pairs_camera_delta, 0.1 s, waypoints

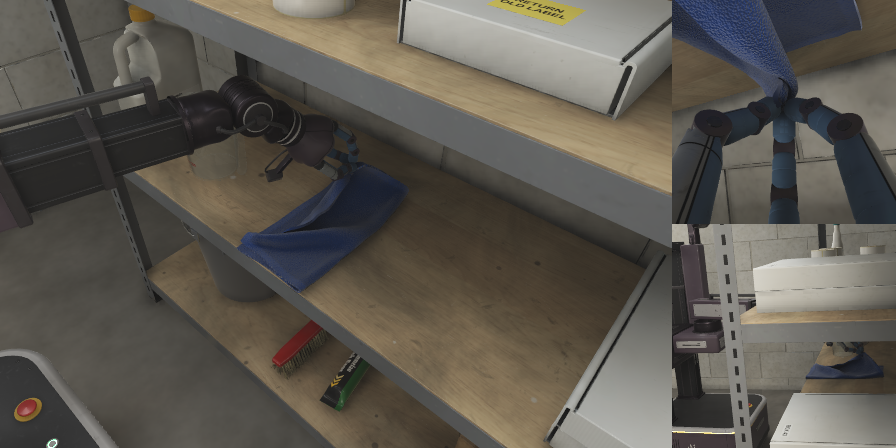R 24 -117 944, 62 22 75, -4 -95 31, 0, tips 0 -12 148, 8 4 149, -3 2 146. Camera 1176, 1 -74 -67

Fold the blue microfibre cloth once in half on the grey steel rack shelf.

position x=-5 y=-6 z=+21 rotation rx=+6.2 ry=+2.4 rz=+11.6 thumb thumb_x=+0 thumb_y=+12 thumb_z=-6 index index_x=-15 index_y=-9 index_z=-9 middle middle_x=+10 middle_y=-6 middle_z=-7
